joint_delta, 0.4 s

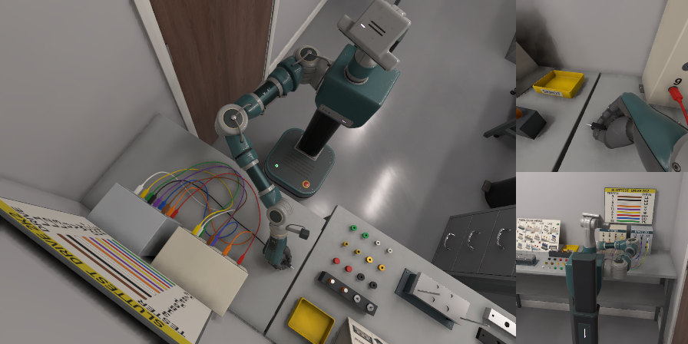R joints 92 17 -105 86 -130 39 -70, 640 153 15, 4 60 -80, 100 -7 0, 1, tips 16 35 125, 16 59 126, 7 44 74, -10 40 66, -22 39 60. Torso joints 598. Base. Camera 704 -1 1003, -28 -11 -95, -55 84 6

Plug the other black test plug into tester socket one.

R509502504506509511501499t501513495i502487495m500500495r500501495l502501495 B500500500
